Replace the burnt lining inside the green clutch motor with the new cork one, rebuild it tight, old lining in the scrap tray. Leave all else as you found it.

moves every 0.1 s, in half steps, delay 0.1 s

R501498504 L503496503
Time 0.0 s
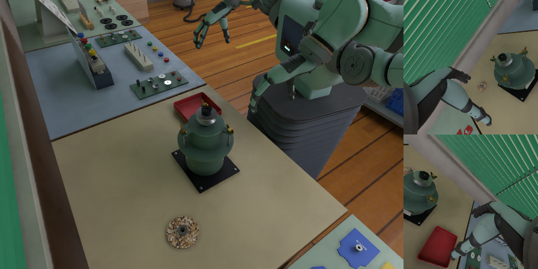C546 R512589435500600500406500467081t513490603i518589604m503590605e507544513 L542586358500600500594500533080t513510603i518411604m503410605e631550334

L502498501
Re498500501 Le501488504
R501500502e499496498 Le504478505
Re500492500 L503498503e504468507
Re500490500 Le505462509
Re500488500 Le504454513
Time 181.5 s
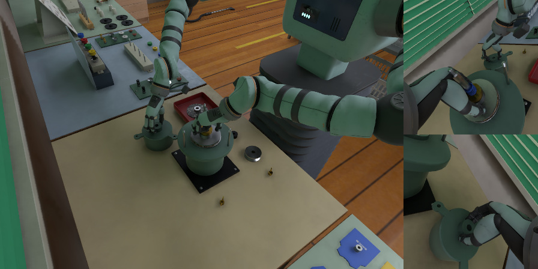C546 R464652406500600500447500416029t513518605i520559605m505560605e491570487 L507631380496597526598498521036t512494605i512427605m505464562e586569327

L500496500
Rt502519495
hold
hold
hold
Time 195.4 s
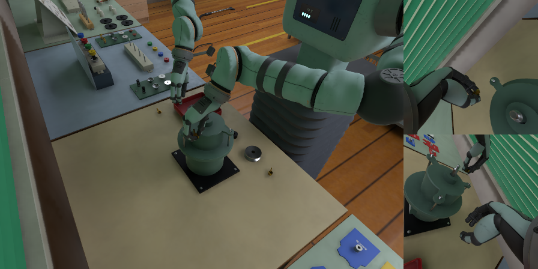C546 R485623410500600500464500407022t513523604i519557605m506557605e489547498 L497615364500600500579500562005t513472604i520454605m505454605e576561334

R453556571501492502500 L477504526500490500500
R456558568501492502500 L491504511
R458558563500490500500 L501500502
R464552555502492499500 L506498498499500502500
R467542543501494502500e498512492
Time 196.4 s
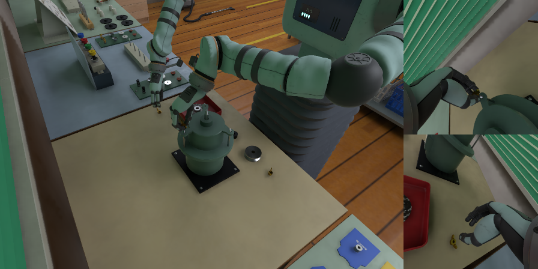C546 R461655442500600501478501403026t512520604i520559605m506558605e495565513 L490615371500600500574500568005t512472604i520455605m505454605e568560342

R497520505
R502504499
hold
hold
hold
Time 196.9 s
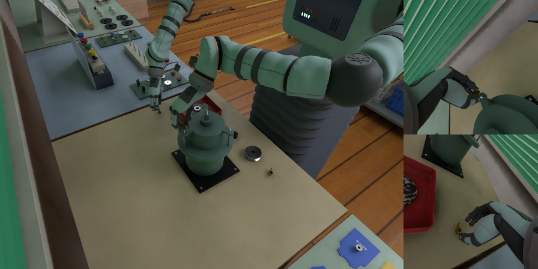C546 R460661445500600500479500402026t512520604i520559605m506558605e497572514 L490615370500600500574500568005t512472604i520455605m505454605e568560342

hold
R503496497 L504498499
R505494494 L505498496
hold
hold
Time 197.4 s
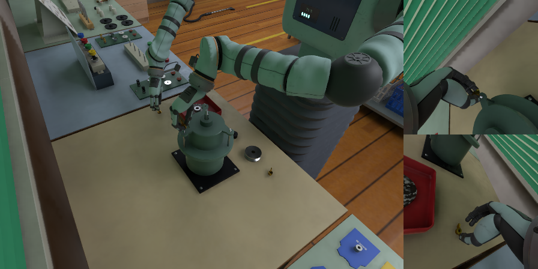C546 R460661445500600500479500402026t512520604i520559605m506558605e497572514 L490615370500600500574500568005t512472604i520455605m505454605e568560342

R502496499
hold
L504500501
L502506501
L502512499
L504514499
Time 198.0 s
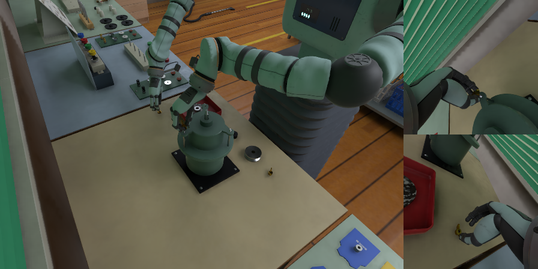C546 R460661445500600500479500402026t512520604i520559605m506558605e497572514 L490616371500600500574500568005t512472604i520455605m505454605e568561342

L504510499
hold
hold
Lt500488497i498508497
hold
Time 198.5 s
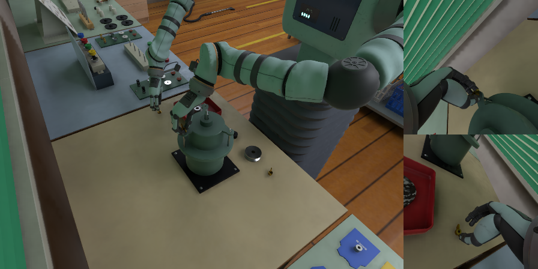C546 R460661445500600500479500402026t512520604i520559605m506558605e497572514 L490619370500600500574500568005t512472604i520454605m505454605e568562343

hold
R504514501500504500500 L504498499
R503530503501508502500 L504500499t500491497i499506498m500505498
R502532501501506502500 Lt500497499i500502499m500502499
R502524501 Lt500501500i500499500m500499500
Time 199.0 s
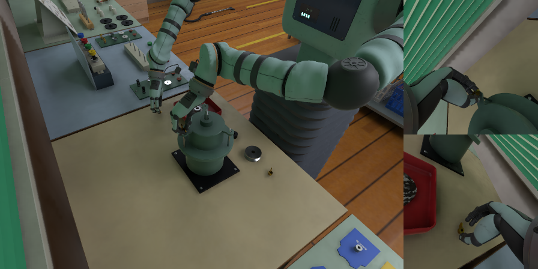C546 R460665445500600500476500403026t512520604i520559605m506558605e497574513 L490619370500600500574500568005t512472605i520454605m505453605e568563343

R504512499500502500500 Lt500501500i500499500m500499500
L504496501t500502500i499498500m500498500
Lt500503500i499498500m500498500
L502494499t500505500i500493500m500494500
Rt501500501 Lt500507500i500488499m500489500
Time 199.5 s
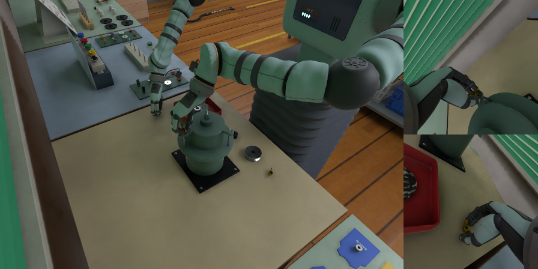C546 R460668445500600500475500403026t512520604i520559605m506558605e498577512 L491619370500600500574500568011t512475605i520451606m505451605e568563343

Rm500501501 Lt501504500i500490499m500491500
Li500495500m501495500
Rt502501500
hold
R504500501
R504498501t501504500i500499501m500497500
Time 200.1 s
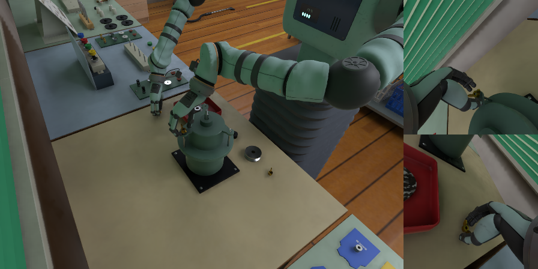C546 R460668445500600500475500403026t512520605i520559605m506558605e498577512 L490619370500600500574500568026t513480605i520441606m506441605e568562343

Rt501506500i500497501m500494500
Ri500496500
Rt500506500i500494500m500494500
Rt500506500i500494500m500494500
R501498498t500506500i500495500m500494500
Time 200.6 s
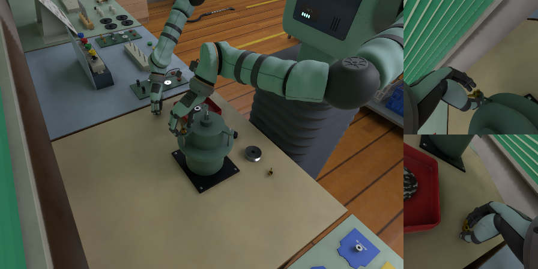C546 R460668445500600500475500403018t513523605i520555605m506553606e498577512 L490619371500600500574500568026t513480605i520441606m506441605e568562343

Rt500507500i500494500m500494500
Rt500508499i500494499m500494499
Rt500509499i500494500m500494500
Rt500507498i499498499m500498499
Rt501513496i498496499m499497498
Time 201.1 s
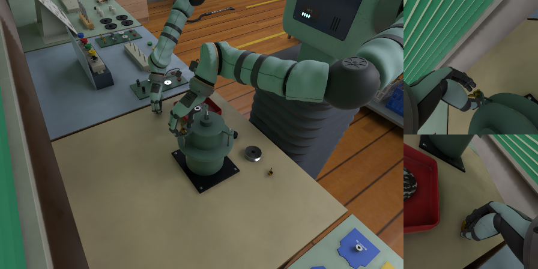C546 R460668445500600500475500403007t513527606i521548606m506545606e498577512 L490619370500600500574500568026t513480605i520441606m506441605e568562343

Rt501518494i498494497m499495496
Rt502518493i498493497m499494496
R504496499t502517494
R504492499
R502486499t501515495i499491497m500493497
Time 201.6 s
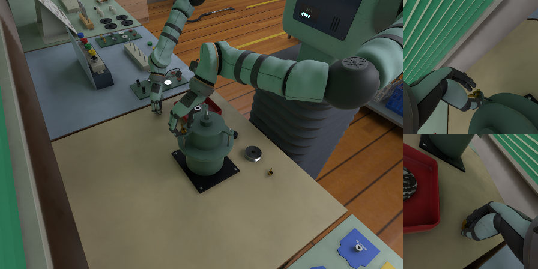C546 R460668445500600500475500403005t513530605i520549606m505546605e498577512 L490619370500600500574500568026t513480605i520441606m506441605e568562343

R502482499
R504478499
R504478499
R504484499
hold
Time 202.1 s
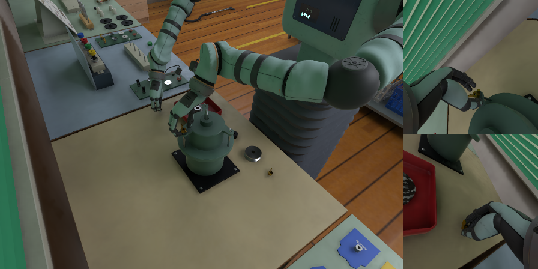C546 R460664445500600500475500403005t512530605i521549606m506546606e497573513 L490619370500600500574500568026t513480605i520441606m506441605e568562343

hold
hold
R507478496500502500500e490474495 L504478499
R512458490500506500500e483448493 L506460500
R518452484500508500500 L516464499500502500500
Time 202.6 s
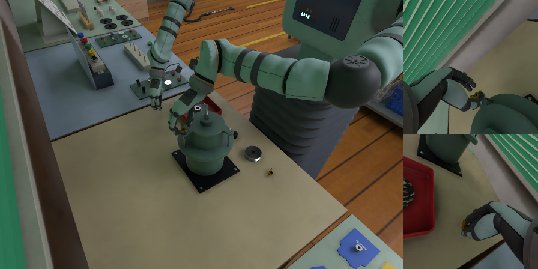C546 R460661444500600500474500404005t512530605i521549606m506546606e496570513 L490616370500600499574500568026t513480605i520441606m506441605e568561342

R524456476502508501500e474426462 L527476498502506499500
R530456476502508499500e475426458 L530480497502506499500
R539450471501508496500e501478510 L543482497500508500500
R547438461499512498500 L571484499500512500500
R551428455501516502500t503515495 L596490500500516500500
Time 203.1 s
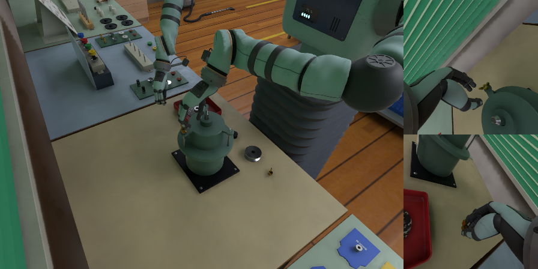C546 R467648437501600501466501406005t512530605i521548606m506546606e492555510 L499610370499600500578500563026t513480605i520441606m506441605e572557336

R556426450499518502500 L608500498499516498500
R558428445498518501500 L608508497499516498500
R559434440500518500500 L605518493501518498500
R559438440500516500500 L601528494501518498500
R559438440499516498500 L597538498501518498500
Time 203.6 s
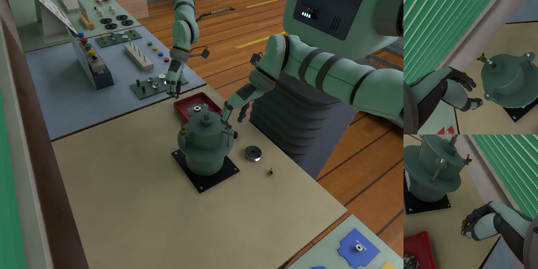C546 R483629423499600500451500413005t513530605i521549606m506546605e493557513 L527612369499600500587501549026t513480605i520441606m506441605e590557322

R562440442499516498500 L594546499499518498500
R566444440500516500500e482490428 L589556498499516498500
R566450440500516500500e485488417 L581564498502516499500
R562460442500514500500 L571574499502518499500
R551476449500512500500 L558582499500518500500e554534500
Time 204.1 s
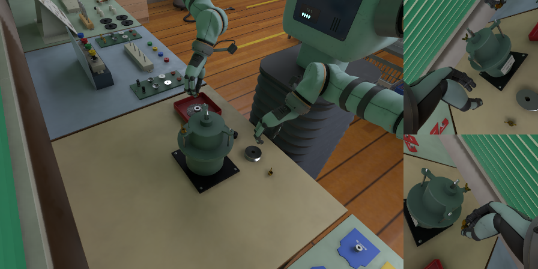C546 R499615406500600500439500421005t513530605i521549606m506546605e489555496 L550628368499600500594500535026t513480605i520441606m506441605e611566316

R534500467500510500500 L546590501500516500500e541534504
R517512487500506500500 L536592502499516498500
R508508498 L524590503499518498500
L514580504500516500500
L507560502501510502500
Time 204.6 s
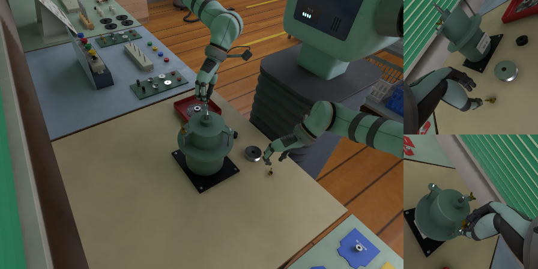C546 R506615399500600500434500425005t513530605i521549606m506546605e489557483 L561653368500600500598500518026t513480605i520441606m506441605e622576317

L504536501500506500500e495514506
L502514499
Ri497491496
hold
hold
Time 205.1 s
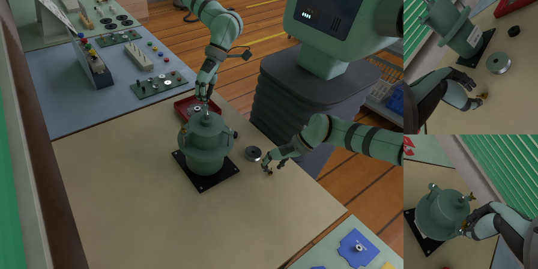C546 R506615399500600500434500425005t513530605i520549606m506545605e489557483 L561661368500600500599500515026t513480605i520441606m506441605e622580318

hold
hold
R501498504 L499498502
R499500504
hold
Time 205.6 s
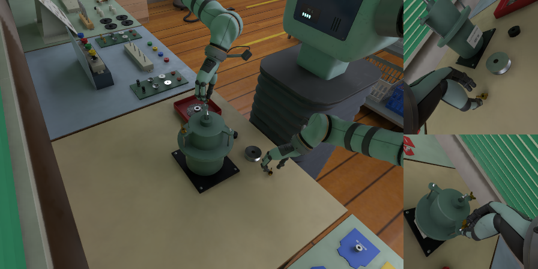C546 R506615400500600500434500425005t514530605i520549605m506545605e489557484 L561661368500600500599500515026t513480605i520441606m506441605e622580318

hold
hold
R501502502
R501510502t500515495
R501512502
R501510502
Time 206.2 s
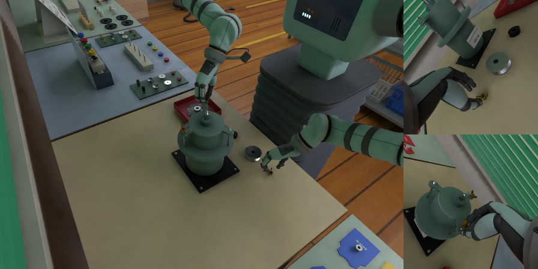C546 R506617400500600500434500425005t513530605i520549605m506545605e489558484 L561661368500600500599500515026t513480605i520441606m506441605e622581319

R501506502
hold
L501498502
hold
hold
R498500501
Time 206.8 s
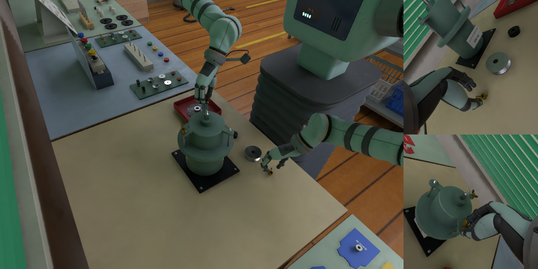C546 R506618400500600500434500425005t513529605i520548605m505544605e489559484 L561661368500600500599500515026t513480605i520441606m506441605e622581319

R498496501
hold
R501498498
R504498499
R507496502
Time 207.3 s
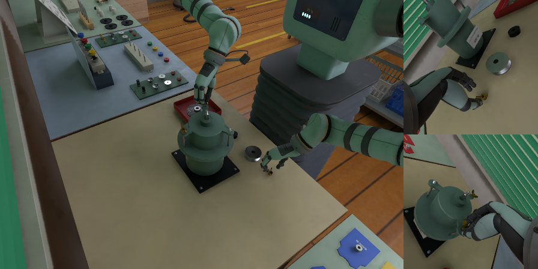C546 R505618399500600500434500425005t513529605i520548605m506545605e489559483 L561661368500600500599500515026t513480605i520441606m506441605e622581319

R506496506
R506498506
R504498507
R502498508
R500498506
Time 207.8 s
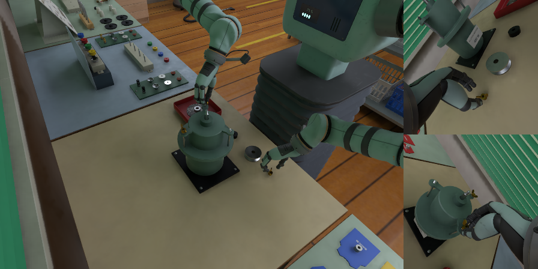C546 R505618400500600500434500425005t512530605i520549605m506546606e489559484 L561661368500600500599500515026t513480605i520441606m506441605e622581319

R497498505
R497498503
R498498501
R500498500
R504498499
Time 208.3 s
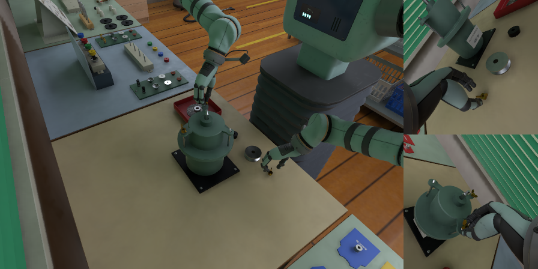C546 R505618400500600500434500425005t513530605i520549605m506546606e489559484 L561661368500600500599500515026t513480605i520441606m506441605e622581319

R504500501
R503500503
hold
hold
R501500504 L503516503501498502500
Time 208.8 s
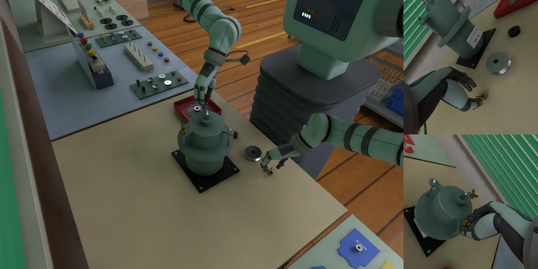C546 R505619399500600500434500425005t513530605i520549605m506546606e489560484 L561661368500600500599500515026t513480605i520441606m506441605e622581319

Rt501511497i499493498m499494497 L503534503501496502500
Rt500504499i500498499m500498499 L501532502500496500500
Rt500499500i499500500m500501500 L501522502
Rt500499500i500501500 L501510502
Rt500498500i500501500m500502500 L501502502
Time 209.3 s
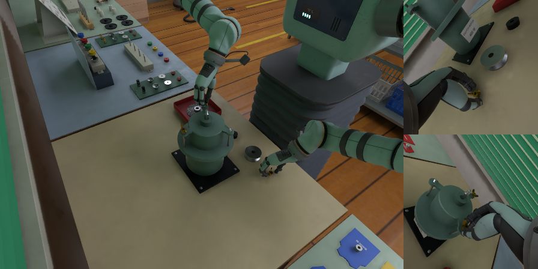C546 R505619400500600500434500425008t513529605i520551606m506547606e489560484 L561668369500600501599500517026t513480605i520441606m506441605e623586321

R502496501t500497500i500502500m500502500
Rt500494499i499505499m500507499
R501496502t500491499i500511499m500513499
Rt500493500i500508500
Rt500496500i500504500m500505500
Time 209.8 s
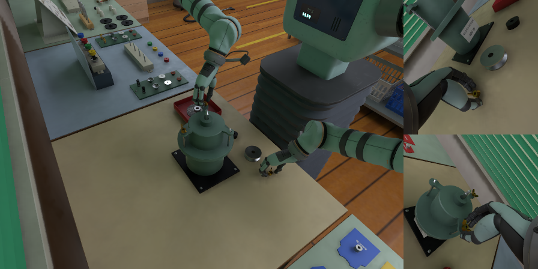C546 R505619400500600500434500425023t513522605i520559605m506557605e489560484 L561668369500600501599500517026t513480605i520441605m506441605e623586321

Ri500498500
hold
Rm500499500
L502498501t500495500i500503500m500502500
Lt500493500i500506500m500505500
hold
L500498500t500494500i500506500m500505500
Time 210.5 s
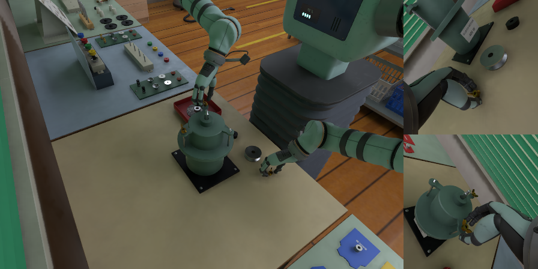C546 R505619400500600500434500425026t512520605i520558605m505559605e489560484 L561668369500600501599500517020t513477605i520445606m506444605e623586321

Lt500494500i500506500m500505500
Lt500494500i500506500m500505500
Lt500493499i500506499m500505500
Lt500492499i500507499m500505500
Lt500496499i500502500m500501500
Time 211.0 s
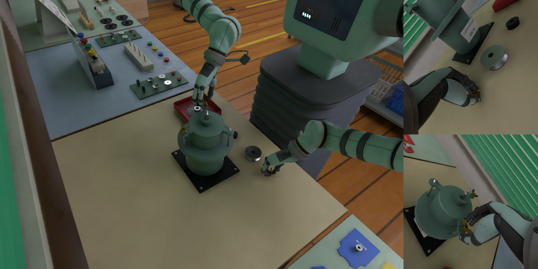C546 R505619400500600500434500425026t512520605i520558605m505559605e489560484 L561668369500600501599500517008t513472605i520452606m506450605e623586321

Lt501491497i499503499m499502498
Lt501486495i498505498m499504497
Lt502483494i498507497m499506497
Lt501485495
L502496501m500507497
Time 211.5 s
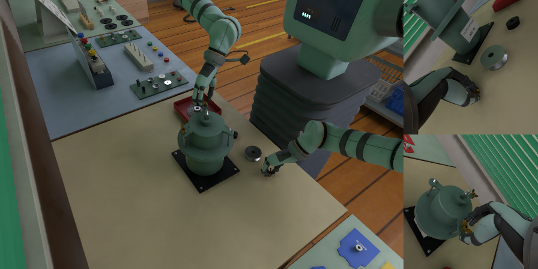C546 R505619400500600500434500425026t512520605i520558605m505559605e489560484 L561668369500600501599500517005t513470605i520453606m505451605e623586321

L502492501
L501488502
L501484502e493490496
L501480502
L501478502
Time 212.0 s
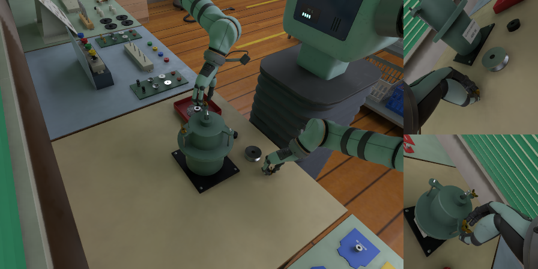C546 R505619400500600500434500425026t512520605i520558605m505559605e489560484 L561666368500600500599500517005t512470605i520453606m505451605e622585320

hold
hold
hold
R502478501 L496474501500504500500
R501460504 L492450500500510500500
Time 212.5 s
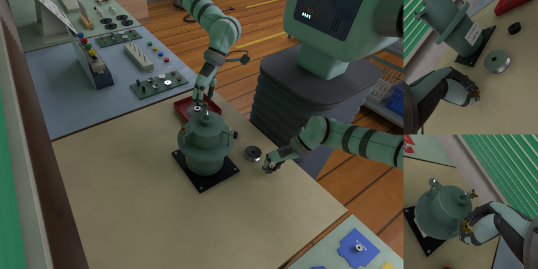C546 R505618400500600500434500425026t512520605i520558605m505559605e489560484 L561663369500600501599500517005t512470605i520453606m505451605e622583320

R493456519 L481428499498516501500e481442479
R484458536500498500500 L471410500498522501500e472424477
R471464555500496500500 L463400503500524500500e469412480
R461470572500496500500 L457398503500524500500
R457474580500496500500 L451400504500526500500
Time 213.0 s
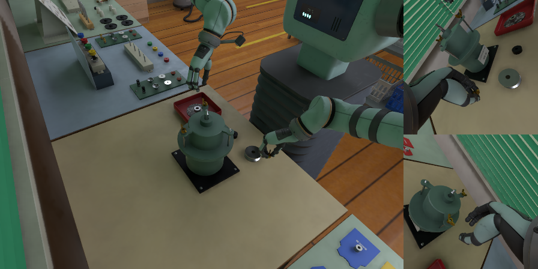C546 R500608409500600500436500423026t512520605i520558605m505559605e489552493 L553641368500600500600500498005t512470605i520453606m505451605e617566314

R458478582500496500500 L447404506500526500500
R461482577502496499500 L441408505500524500500
R464486567 L435416505500524500500
R472490552500498500500 L425436508500524500500
R481492535500498500500e512494526 L420460512500522500500e432448529
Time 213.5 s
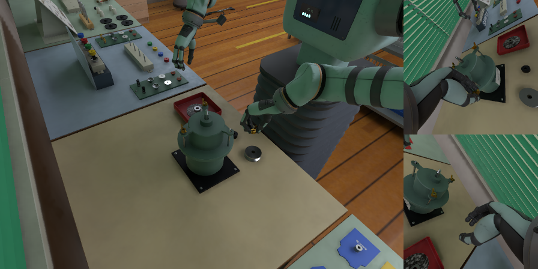C546 R489603429500600500438500421026t512520605i520558605m505559605e495543518 L537617370500600500597500474005t512470605i520453606m505451605e607543315

R493494517e509490516 L435486512500516500500
Re502490501 L457506509500510500500
L480508504500506500500
R504498499 L498502501
L504496501501500502500
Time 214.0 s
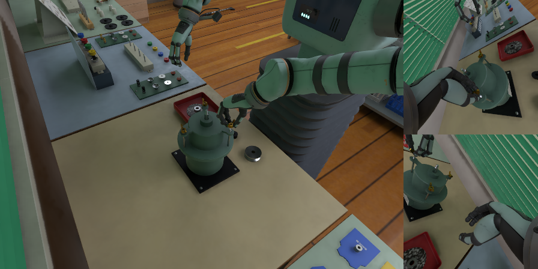C546 R487603432500600500439500421026t512520605i520558605m505559605e498541523 L523615372501600500593499463005t512470605i520453606m505451605e594536320

hold
hold
hold
L502498499
hold
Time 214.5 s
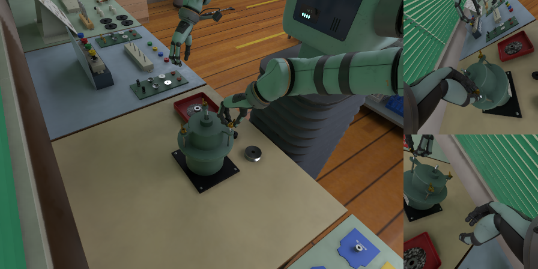C546 R487603432500600500439500421026t512520605i520558605m505559605e498541523 L523615372500600500593500463005t512470605i520453606m505451605e594536320

R503498497
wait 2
R502496501 Lt501486495i498508497
hold
L502502501
L504508501
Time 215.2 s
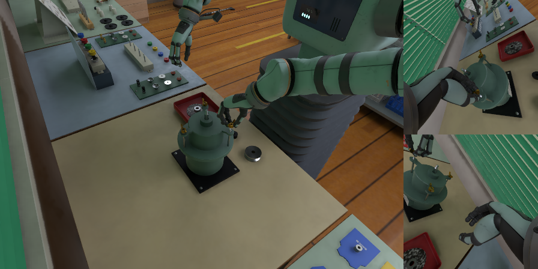C546 R487603432500600500439500421026t512520605i520558605m505559605e498541523 L523615372500600500593500463005t512470605i520453606m505451605e594536320

L504512499
L502514499
L502510499
hold
hold
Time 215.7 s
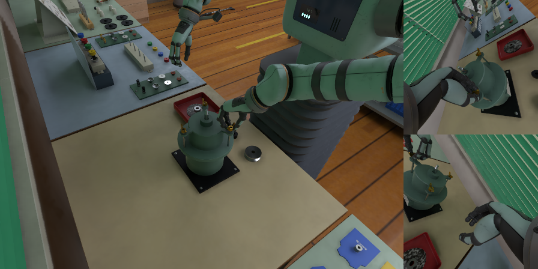C546 R487603432500600500439500421026t512520605i520558605m505559605e498541523 L523618372500600500593500463005t512470605i520453606m505451605e594539320

L504498501
hold
hold
L504500499
Lt501493498i499504498m500504498
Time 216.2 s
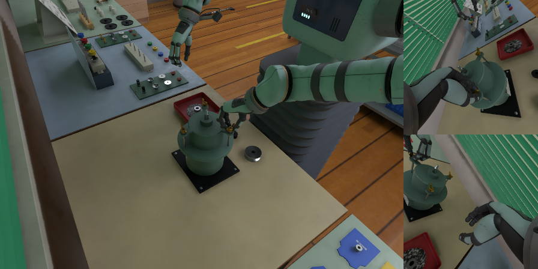C546 R487603432500600500439500421026t512520605i520558605m505559605e498541523 L523619372500600500593500463005t512470605i520453606m505450605e594540320

Lt500501500i500501500m500501500
Li500499500m500499500
Lt500502500i500499500m500499500
Lt500502500i500498500m500498500
Lt500503500i499498500m500497500
Lt500508500i500490500m500491500
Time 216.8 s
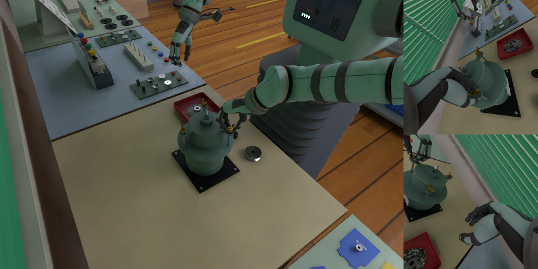C546 R487603432500600500439500421026t512520605i520558605m505559605e498541523 L524619372500600500593500463010t512472605i520450606m505448605e594540320

L502498501t501508500i500488499m500490499
Lt501506500i500491499m500494500
Li500498500m500500499
Li500501500m500502500
Lm500502500
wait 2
L502496499
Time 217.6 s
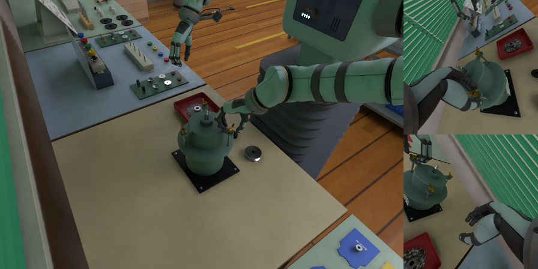C546 R487603432500600500439500421026t512520605i520558605m505559605e498541523 L524619372500600500593500463026t512480605i520441605m505441605e594540320

L502494499
L502486501
L502472501
L502460501
L504450501
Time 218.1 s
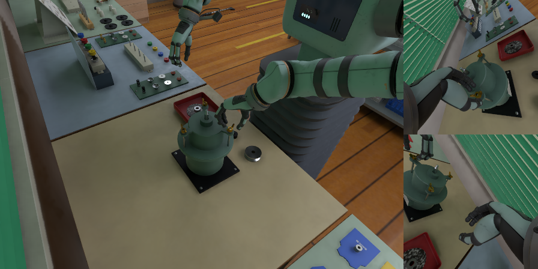C546 R487603432500600500439500421026t512520605i520558605m505559605e498541523 L523615372500600500593500463026t512480605i520441605m505441605e594537320

L504452501
L502462499
L502476501
L502488501
hold
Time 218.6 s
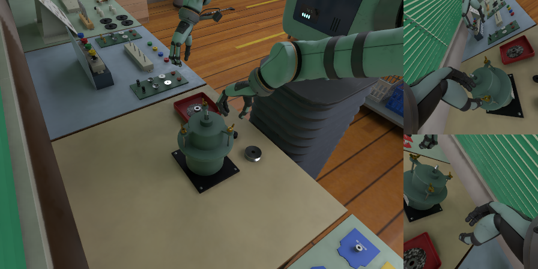C546 R487603432500600500439500421026t512520605i520558605m505559605e498541523 L524606372500600500593500463026t512480605i520441605m505441605e596529321

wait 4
L504498499
hold
hold
hold
Lt504498500i501497500
Lt523488498i502480500m500489503
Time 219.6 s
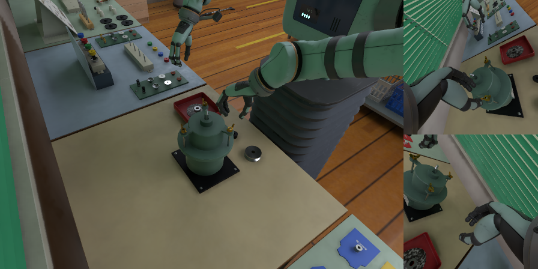C546 R487603432500600500439500421026t512520605i520558605m505559605e498541523 L524606372500600500593500463026t512480605i520441605m505441605e597529321

Lt540471488i502461493m500467502
Lt540456474i502452484m499442489
Lt520448463i501459479m498445481
Lt497456467i500478485m498463480
Lt489474480i500491492
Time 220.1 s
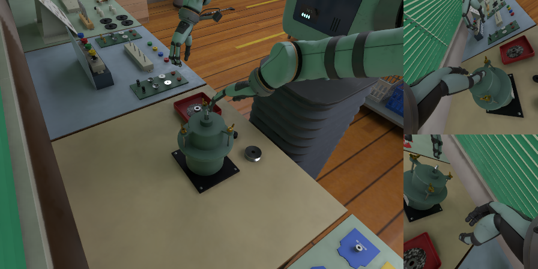C546 R487603432500600500439500421026t512520605i520558605m505559605e498541523 L524606372500600500593500463038t560440583i523392593m505388600e597529321

Li500499499m500497496
Lt497503505i501506505m500521514
Lt493509511i501513510m500568513
Lt487515514i502518512m501589481
Lt481515510i501518511m501568451
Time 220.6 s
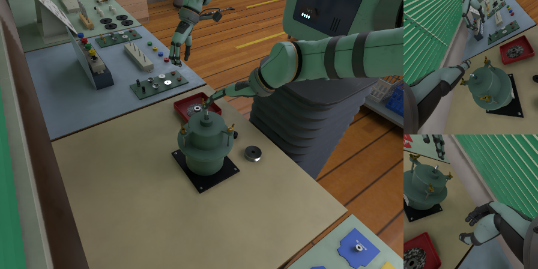C546 R487603432500600500439500421026t512520605i520558605m505559605e498541523 L524606372500600500593500463012t548418569i523389591m504398604e597529321

Lt484511507
Lt491507503i500507504
Lt495502501m500500493
Lt499502500
Rt504502500i500504501m500501500
